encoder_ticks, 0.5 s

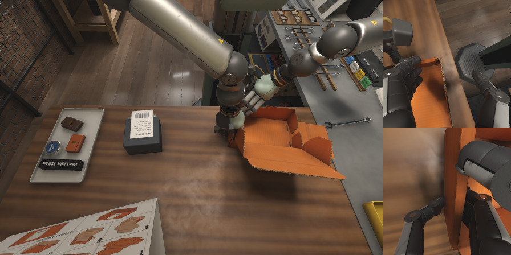R joints 95 29 -121 104 -51 0 78, 494 -99 22, 2 18 -98, 8 98 18, 3, tips 0 -10 142, 23 13 145, 0 11 145, -23 9 145. L joints 83 30 -100 116 -53 2 148, 380 -41 83, -18 -48 -86, -91 41 -4, 100, tips 0 60 145, 23 -58 147, 0 -58 147, -23 -58 147. Torso joints 786. Base. Camera 814 -270 612, -52 4 -86, 6 100 2
3133,2383,674,3232,1464,2046,2930,3,0,-10,142,23,13,145,0,11,145,-23,9,145,2989,2388,911,3363,1447,2071,3728,100,0,60,145,23,-58,147,0,-58,147,-23,-58,147,786,0,0,2048

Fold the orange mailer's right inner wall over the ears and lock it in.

3133,2382,674,3232,1464,2046,2929,0,0,11,131,23,0,140,0,-2,140,-23,-2,140,2995,2389,902,3337,1436,2118,3651,101,0,60,145,23,-58,147,0,-58,147,-23,-59,147,786,0,0,2048
